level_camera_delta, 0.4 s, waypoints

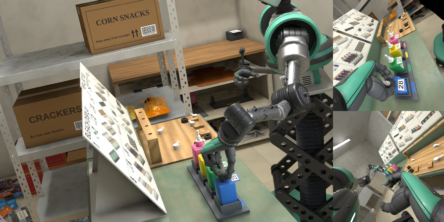R 287 524 1658, 45 1 -89, -89 1 -45, 51, tips 15 14 124, 24 80 126, 6 80 125, -10 40 66, -21 39 60. L 66 576 997, -1 100 0, 58 1 -82, 24, tips 15 -25 124, 24 -62 125, 5 -66 125, -10 -43 56, -22 -42 51. Base. Camera 707, -6 34 94, 99 17 0

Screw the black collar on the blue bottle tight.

R500500499500500500499t500500500i500500500m499499500r500500500l500500500 L501502499500498499504t500503500i500497500m500498500r500500500l500500500 B500500500
